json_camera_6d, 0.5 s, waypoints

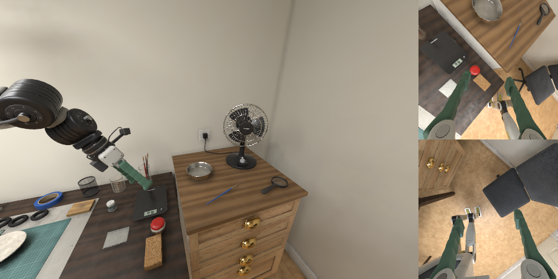R 452 223 72, 0 92 38, 90 17 -40, 124. L -250 148 499, 41 73 55, 79 1 -61, 87. Camera 1407, 0 -92 -38
{"right": {"position": [0.452, 0.223, 0.072], "rotation": [0.439, -0.342, 0.831, 0.899, 0.170, -0.405], "gripper": 0.124}, "left": {"position": [-0.250, 0.148, 0.499], "rotation": [0.452, -0.686, 0.569, 0.791, 0.013, -0.612], "gripper": 0.087}}

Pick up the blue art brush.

{"right": {"position": [0.453, 0.223, 0.073], "rotation": [0.439, -0.343, 0.831, 0.899, 0.168, -0.405], "gripper": 0.124}, "left": {"position": [-0.208, 0.186, 0.517], "rotation": [0.445, -0.770, 0.457, 0.723, 0.007, -0.691], "gripper": 0.075}}
